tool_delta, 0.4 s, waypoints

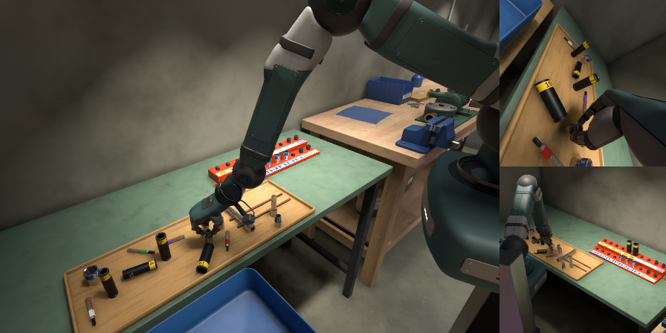R -125 509 550, -2 96 27, -100 0 -8, 5, tips 15 33 125, 15 64 125, 6 43 74. Base. Camera 554, -1 49 87, 100 3 0

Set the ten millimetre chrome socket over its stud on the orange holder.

R500500500500500500495t500506499i501495498m500500499
